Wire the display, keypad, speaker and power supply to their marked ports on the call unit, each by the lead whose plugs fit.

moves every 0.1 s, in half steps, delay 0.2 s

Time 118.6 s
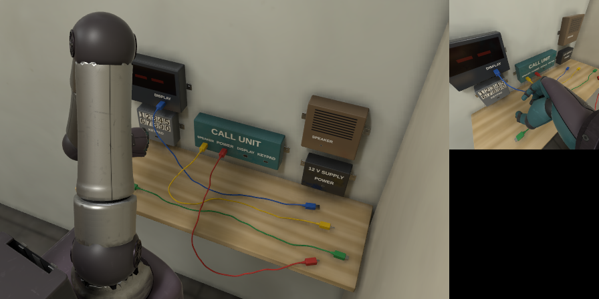C543 R441698472480575564595498532016t515525624i515569626m507543574r490540566l478540559e457585402

R521608509502432504500e627602582
R516606517503434505500
R507602521505436504500
R497592520505442504500
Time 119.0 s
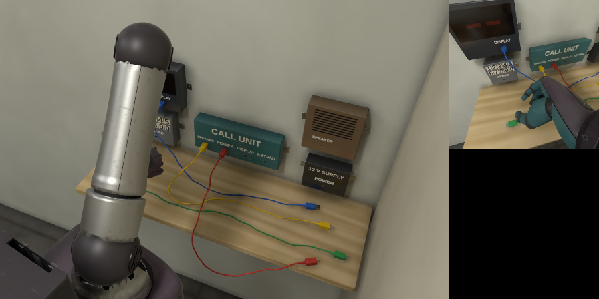C543 R444714470459574552579500561016t515525624i515569626m507543574r490540566l478540559e472597416

R491576516504450503500
R489556513503464501500
R492538511503476501500
hold
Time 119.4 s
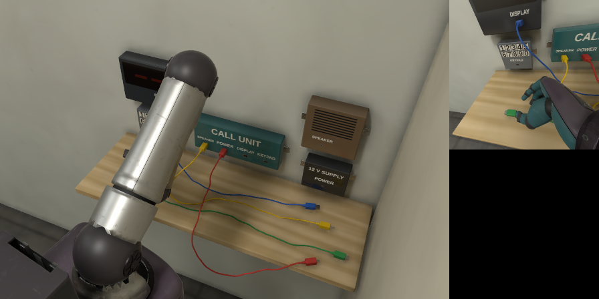C543 R443733472439572533549502587016t515525624i515569626m507543574r490540566l478540559e489614423

R499508503503494501500
R500500500
hold
hold
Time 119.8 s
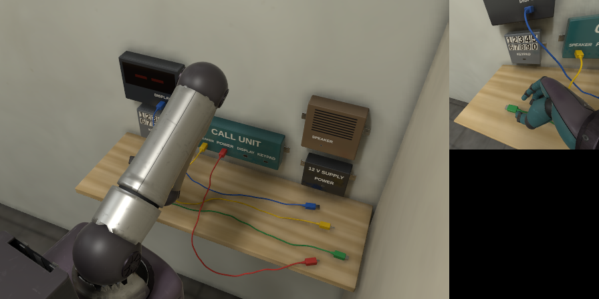C543 R441738473436572527539501592016t515525624i515569626m507543574r490540566l478540559e493620425

hold
R494504501
R487510505
R477520508501500497500
R473526512
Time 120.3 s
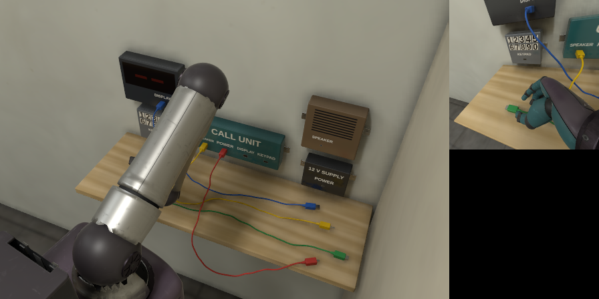C543 R441738474435572527539500592016t515525624i515569626m507543574r490540566l478540559e493620425

R473532510
R477532508i500498499
R486526503t501504500i501494499m500500499r500500499
R492518502t501499500i500499500m499500500r499500500
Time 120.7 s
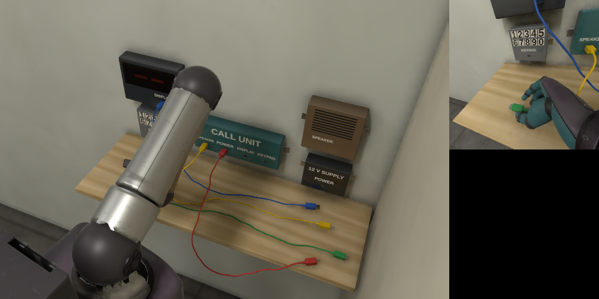C543 R437743476436572527538500592016t515525624i515569626m507543574r490540566l478540559e490624429

Rt500504499i500496499m500500499
Rt500499500i499501500m500500501r500500501
hold
Rt499503501i500498501
